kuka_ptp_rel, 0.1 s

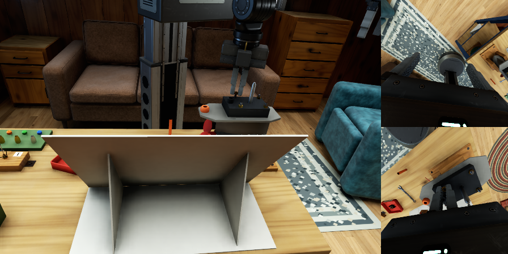R joints 112 17 -126 108 -56 11 -133, 498 -161 222, 0 0 -100, 75 66 0, 9. L joints 123 22 -129 78 -72 35 141, 608 280 368, 0 0 -100, 0 -100 0, 110. Torso joints 814. Base. Camera 899 -651 484, -64 55 -54, 60 79 8

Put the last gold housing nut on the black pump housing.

R: PTP_REL {A1 -0.27, A2 0.04, A3 -0.11, A4 -0.09, A5 0.09, A6 -0.24, A7 -0.14}
R: GRIP(0.0)
